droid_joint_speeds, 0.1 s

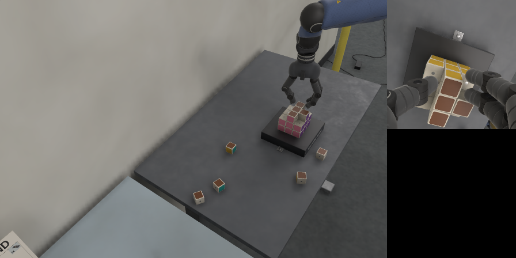R joints 126 44 -129 101 -75 26 -68, 755 -363 152, -8 2 -100, -88 -47 6, 37, tips 0 -30 176, 15 29 178, -15 30 178. Torso joints 575. Base. Camera 199 557 1013, 59 -41 -70, -64 -77 -8

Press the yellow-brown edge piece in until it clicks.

[0.10, 0.14, 0.02, 0.20, -0.08, -0.02, 0.05, 0.76, 0.000, 0.000, 0.000, 0.000, 0.000, 0.000, 0.000, 0.000, 0.000, -0.001, 0.000, 0.000, 0.00]
